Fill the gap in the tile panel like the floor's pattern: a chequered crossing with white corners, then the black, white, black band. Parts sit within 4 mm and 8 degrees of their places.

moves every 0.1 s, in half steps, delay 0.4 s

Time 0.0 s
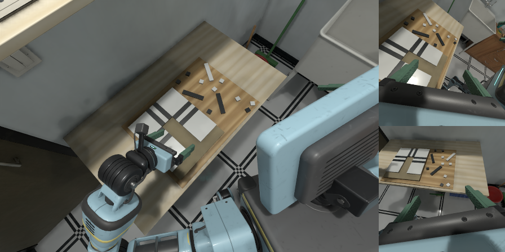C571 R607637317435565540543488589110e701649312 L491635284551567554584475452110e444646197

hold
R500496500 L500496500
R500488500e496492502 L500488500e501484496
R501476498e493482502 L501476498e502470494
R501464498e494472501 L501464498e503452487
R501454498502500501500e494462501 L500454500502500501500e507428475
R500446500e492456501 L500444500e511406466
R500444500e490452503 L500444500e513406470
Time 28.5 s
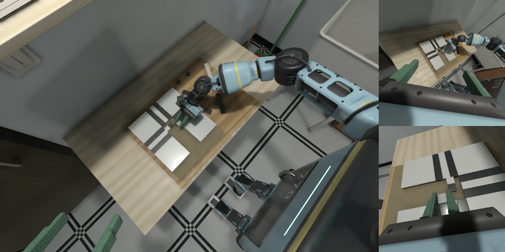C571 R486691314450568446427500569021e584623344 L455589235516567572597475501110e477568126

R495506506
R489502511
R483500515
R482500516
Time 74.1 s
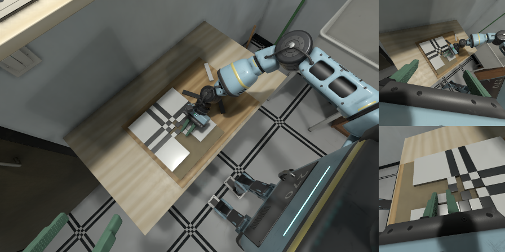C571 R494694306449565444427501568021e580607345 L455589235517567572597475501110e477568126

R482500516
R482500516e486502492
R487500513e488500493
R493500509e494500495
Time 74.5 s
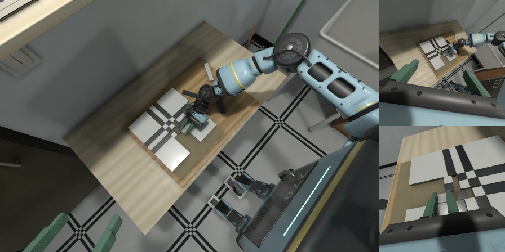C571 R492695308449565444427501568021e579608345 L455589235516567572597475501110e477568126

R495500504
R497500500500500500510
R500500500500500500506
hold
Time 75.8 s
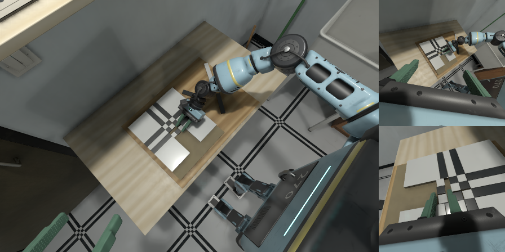C571 R489692311449565444427501568027e577607343 L455589235517567572597475501110e477568126

R492518461
R492520481
R492516497
R487508513
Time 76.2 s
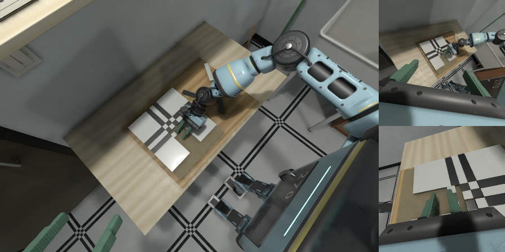C571 R490691301449565444427501568027e576605343 L455589235517567572597475501110e477568126

R480502520
R481500518
R490500510
R496500505
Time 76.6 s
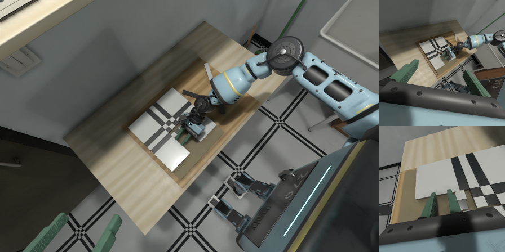C571 R488695295449565444427501568027e573608341 L455589235517567572597475501110e477568126

R501500498
R514500485
R530498478
R536498495
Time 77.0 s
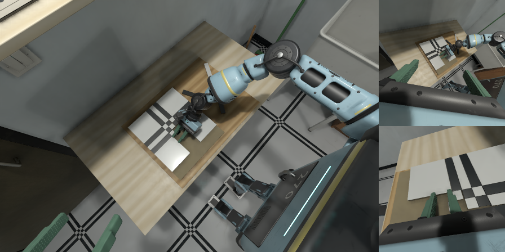C571 R485695299449565444427501568027e571609339 L455589235517567572597475501110e477568126

R531500522e525492517
R508502532e509498507
R485502529e494506495
R480502520e491506493
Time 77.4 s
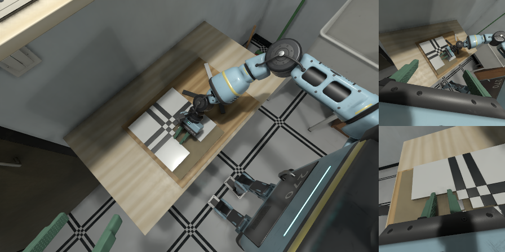C571 R488695296449565444427501568027e573608341 L455589235517567572597475501110e477568126

R487498510e494502495
R495502504e497502498
R500498500e500498500
R517500485e509494507
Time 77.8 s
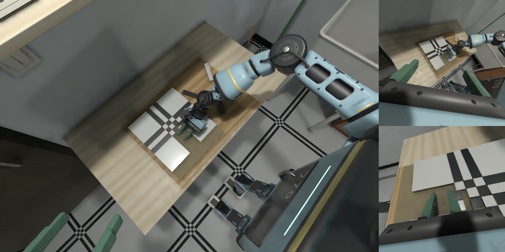C571 R490695301449565444427501568027e575608343 L456589235517567572597475501110e477568126

R530500478e519492512
R537500498e529494518
R535498527e534494519
R513502535e517500508
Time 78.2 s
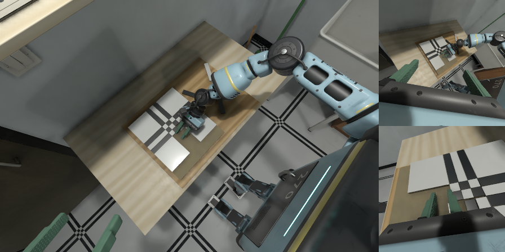C571 R489695303449565444427501568027e575608342 L455589235517567572597475501110e477568126

R487500530e495504496
R479500517
R487502510
hold
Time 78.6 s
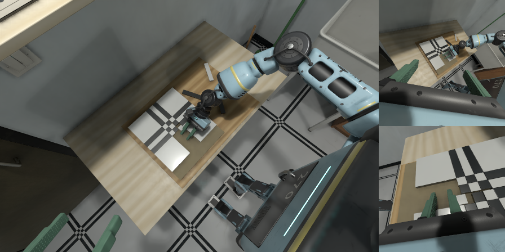C571 R496695303449565444427501568027e580607345 L455589235517567572597475501110e477568126

R500496503
R503482500500502500500
R506470505500508500509
R516472528500524500500
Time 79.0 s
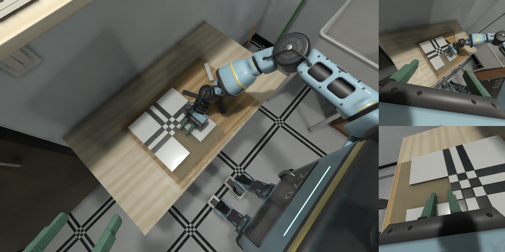C571 R493695307449565444427501568027e579608344 L455589235517567572597475501110e477568126

R527478554500540500500
R533480569500548500500
R535482573500552500500
R535488573500552500500
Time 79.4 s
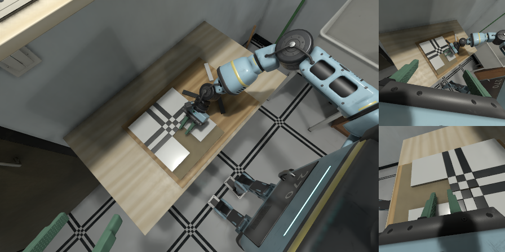C571 R493691308447565445428501570031e580605346 L455589235517567572597475501110e477568126

R536494571500552500500
R535500573500552500500
R535506573500552500500
R536510571500554500500e545522507
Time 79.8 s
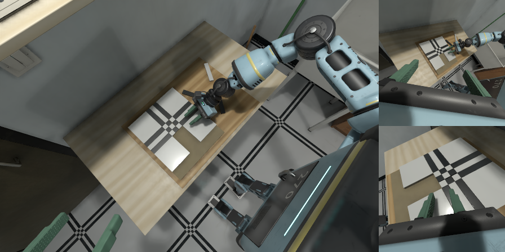C571 R500687321432565466456501590036e593600352 L456589235517567572597475501110e477568126

R534512570500552500500e539524505
R532514563500546500500e529522502
R527512554500538500500e518518499
R519510538501528498500e511514499
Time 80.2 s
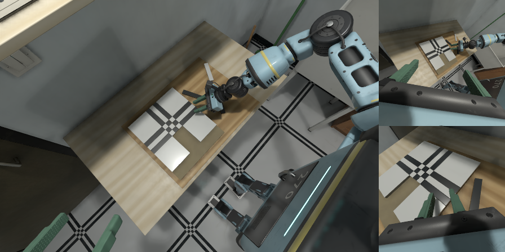C571 R507687337425566495493501600036e605600354 L455589235517567572597475501110e477568126

R513508525501518498500e506510499
R506504512500510500500
hold
hold
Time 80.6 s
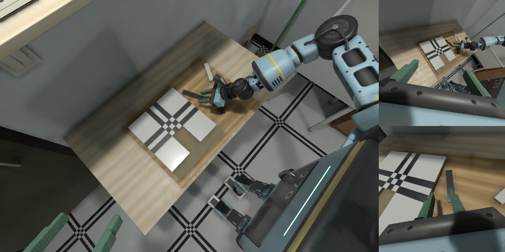C571 R514690352428566522530500595036e612605355 L455589235517567572597475501110e477568126

hold
hold
R497514500
R493528502498500499500
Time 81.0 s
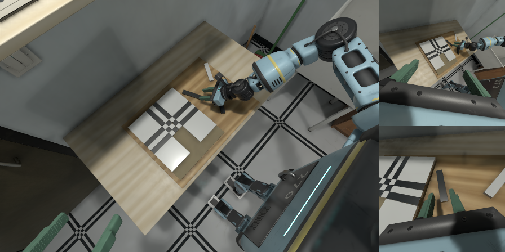C571 R516690354430566527536500593036e612606355 L455589235517567572597475501110e477568126

R492534504
R491530505
R493522502
R497510500500500500478
hold
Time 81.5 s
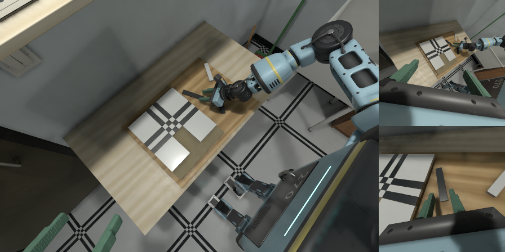C571 R515694354430567527536500593036e611608355 L455589235517567572597475501110e477568126

hold
hold
R500498500
R500482500500500500492
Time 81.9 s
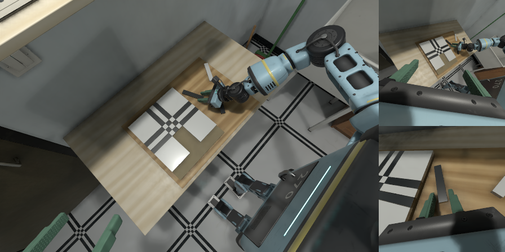C571 R514698355430567527536501593025e609611354 L455589235517567572597475501110e477568126

R498462496
R495450471502504501500
R491450437500510500500
R487460406500514500500
R483472388500518500500
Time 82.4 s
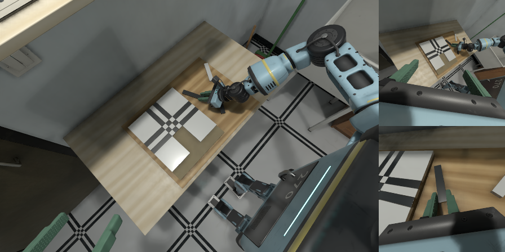C571 R514697354430567527536501593021e609610354 L455589235517567572597475501110e477568126

R483486378500520500500e416522481
R483490378500518500500
R483498378500518500500
R485504379500520500500
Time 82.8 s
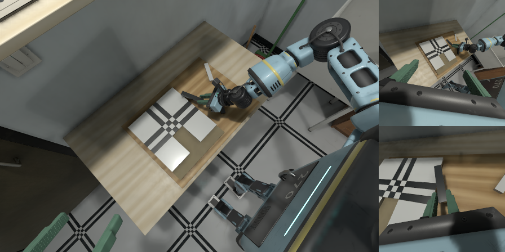C571 R512686343432566531542500591021e606606354 L456589235517567572597475501110e477568126

R485510379500518500500
R484512387500518500500
R488514402500516500500
R490514421500512500500
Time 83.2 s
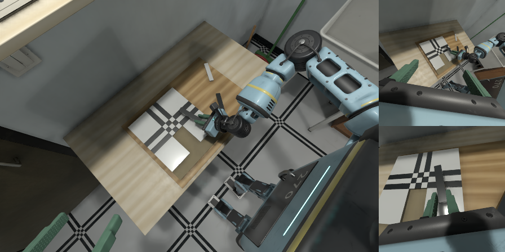C571 R509684316437567540554500584021e587612348 L455589235517567572597475501110e477568126

R495510445500508500500
R497506465
R498502483500502500500
hold
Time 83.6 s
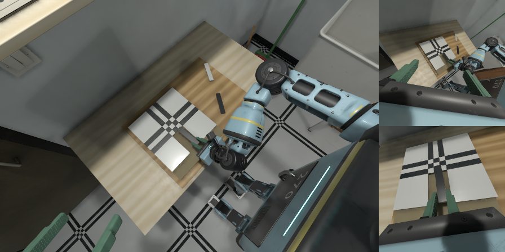C571 R506687290444567549566500575021e565627329 L455589235516567572597475501110e477568126

R500502500
hold
R500500500
hold
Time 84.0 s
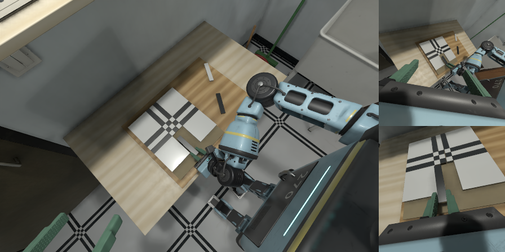C571 R505688283445567551568500573021e562629325 L455589235516567572597475501110e477568126

hold
R498510503502500501500
R497518508503498502500
R498522506
R499518504
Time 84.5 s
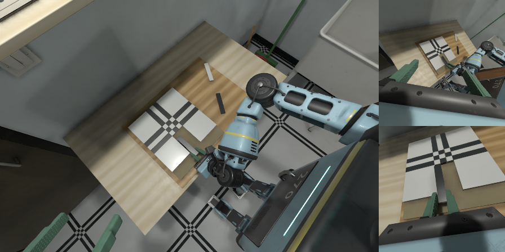C571 R505688283446567551568500573021e562629324 L455589235517567572597475501110e477568126

R497516500
R496514499
R496510499
R496504499
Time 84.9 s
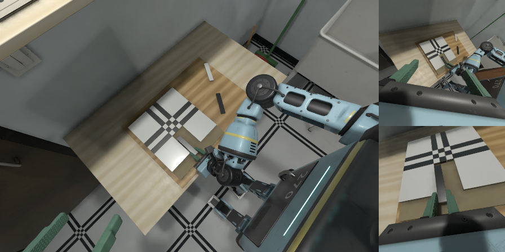C571 R505692285444566551568500574021e563630324 L455589235517567572597475501110e477568126

hold
R498500499500500500510
R498502499500500500506
hold
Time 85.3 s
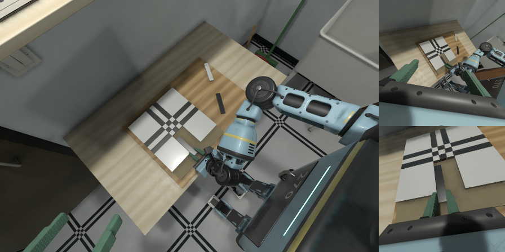C571 R504694284444566551568500574021e563632323 L455589235517567572597475501110e477568126

R500500500
R502496501
R505482504
R511468509500504500509e499478512
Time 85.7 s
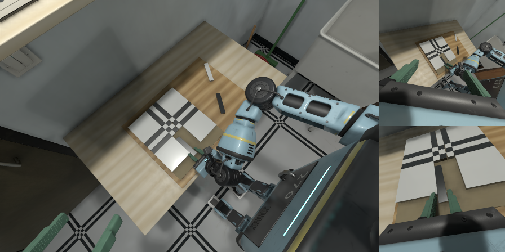C571 R503694284445566551568500573027e562632323 L455589235517567572597475501110e477568126

R531466535498514499500
R551472565498524499500
R566478587498532499500
R573480598498536499500
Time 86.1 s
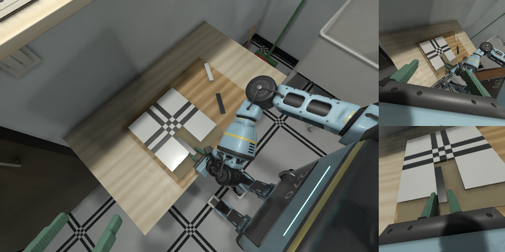C571 R505691285445566552569500573027e562630324 L455589235517567572597475501110e477568126

R575490602498538499500
R575500602500538497500
R573510598500536497500
R570516590500534500500
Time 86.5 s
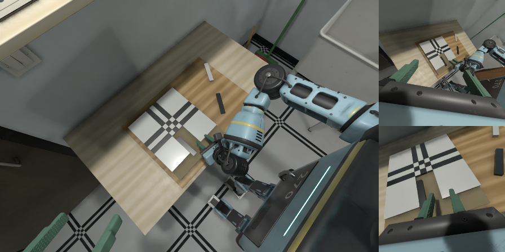C571 R515686299456567560581500559036e569628332 L455589235517567572597475501110e477568126

R561518578500528500500e560494527
R549518564498522499500
R534514544498516499500
R522510527500512500500
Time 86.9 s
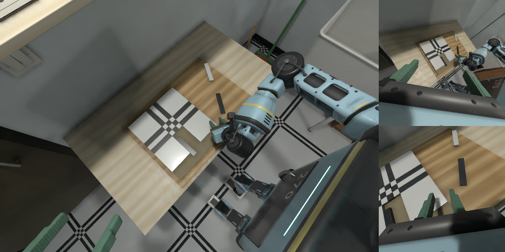C571 R531686321475568569594499535036e585626343 L455589235517567572597475501110e477568126

R510504513
hold
hold
hold
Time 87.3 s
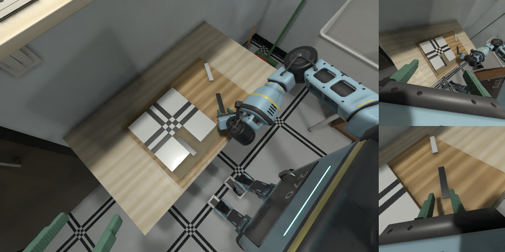C571 R541690333485568572598499521036e597626348 L455589235517567572597475501110e477568126

hold
R498512506
R499526512
R499532512
R500528510
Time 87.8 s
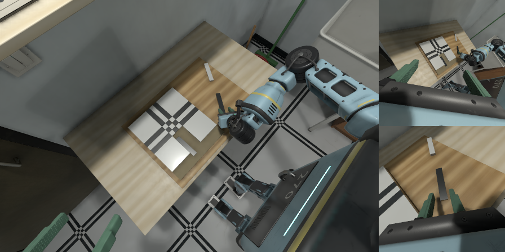C571 R542690334487568572598499519036e598626348 L455589235517567572597475501110e477568126

R498520506
R499510504500500500478
R499504502
hold
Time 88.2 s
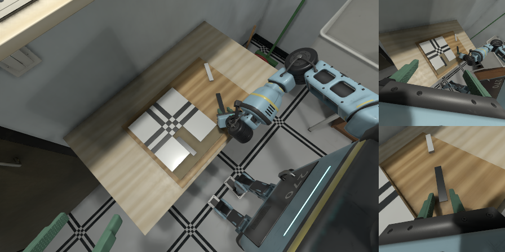C571 R541695336487568572598499519036e598627348 L455589235517567572597475501110e477568126

hold
R501498498
R501484498500500500492
R497466498500498500500
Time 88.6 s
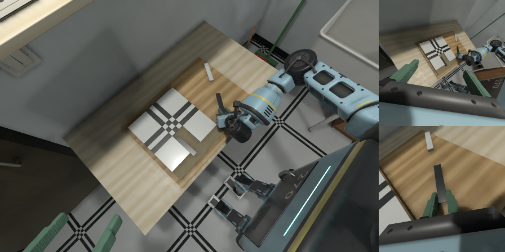C571 R541697337487568572598499519021e598628347 L455589235516567572597475501110e477568126

R485452481502492501500
R473450456503484500500
R454460429501472498500e449486488
R442474409500464500500e433494478
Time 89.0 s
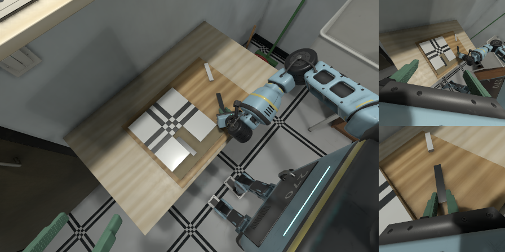C571 R541695337486568572598499519021e599628347 L455589235517567572597475501110e477568126

R433488400500460500500e428502469
R435498398500460500500e430508463
R438504404500462500500e435508462
R443510410500464500500e443508463
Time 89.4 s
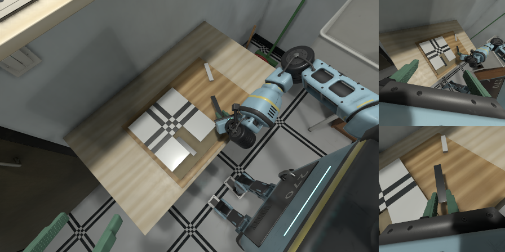C571 R534686326475568569594499534021e593624347 L455589235516567572597475501110e477568126

R452510425500470500500
R463508441499476502500
R475508458499484502500
R484506475500490500500
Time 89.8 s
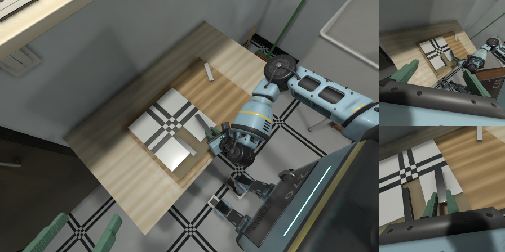C571 R520686304457568559580499560021e578625339 L455589235517567572597475501110e477568126

R490504487500494500500
hold
hold
hold
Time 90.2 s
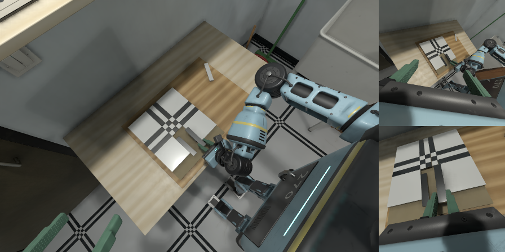C571 R513687292448568552570500572021e570627333 L455589235516567572597475501110e477568126

R500498500
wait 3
R499510502
R496518502
R496520502
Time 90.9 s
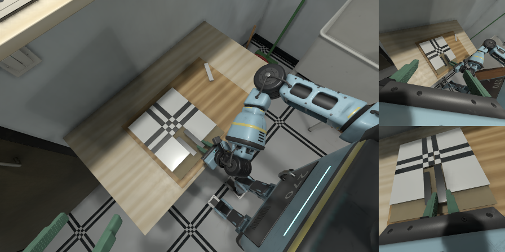C571 R512688291447568551569500573021e569627332 L455589235517567572597475501110e477568126

R499518502
R500518503
R502514504500502500500
R502510504
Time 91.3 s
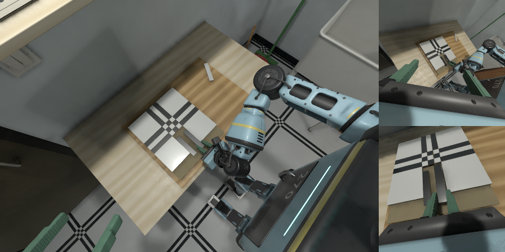C571 R512690292447568551569500573021e569628332 L455589235517567572597475501110e477568126

R501506506
hold
R499500502500500500510
R499500502500500500506
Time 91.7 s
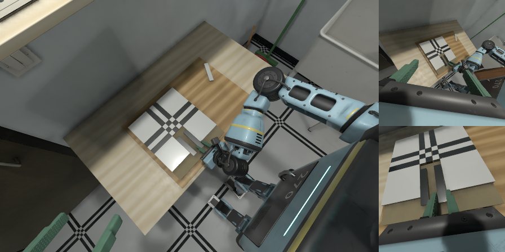C571 R512694292447568551569500572021e569630331 L455589235517567572597475501110e477568126

R502496501
R503482502500502500500
R505470509500504500509
R511468544500508500500
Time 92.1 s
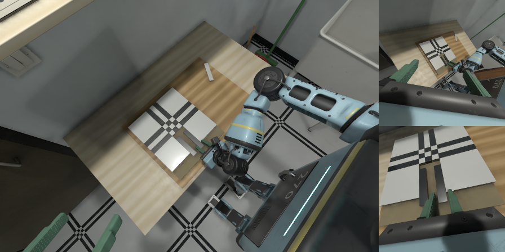C571 R512694293447568551569500573030e570630331 L455589235517567572597475501110e477568126

R518474585500514500500
R521478610502520501500
R525478618502522501500e559462548
R525482621500522500500e562460544
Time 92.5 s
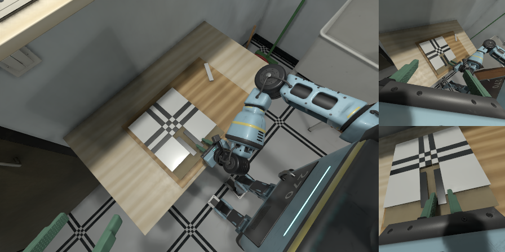C571 R512690295448568552570500571035e570628333 L455589235517567572597475501110e477568126

R524486622500522500500
R524494625502524501500
R525502624502524501500
R525506624502522501500
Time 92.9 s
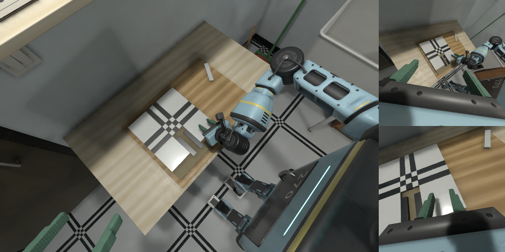C571 R517685318456567559580500560036e582621343 L455589235517567572597475501110e477568126

R524510622502522501500
R525516618503522500500
R524518610501520498500e521494506
R519516596500518500500e512496504
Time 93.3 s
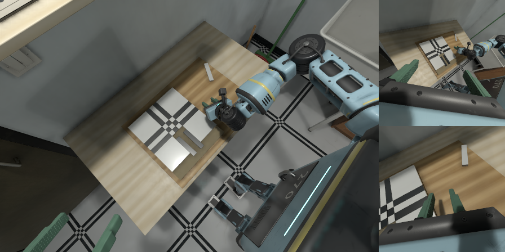C571 R522684345466567566589500546036e595616350 L455589235517567572597475501110e477568126

R514514579502514501500e509500502
R511512554502510501500
R509506535500506500500
R505504516
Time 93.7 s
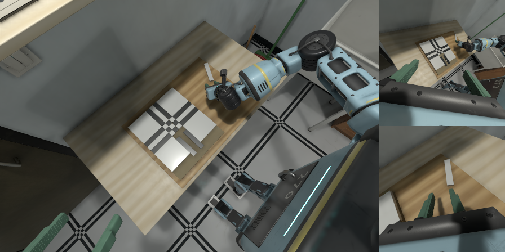C571 R527688370477566572595499531036e603614352 L455589235516567572597475501110e477568126

R502502507500502500500
hold
hold
hold
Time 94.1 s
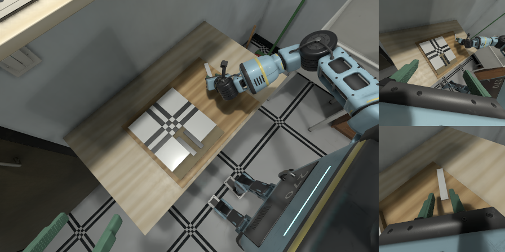C571 R529690381482566573597499525036e604615353 L455589235517567572597475501110e477568126

R499512504
R498526509
R499534512
R498530509
R498520506
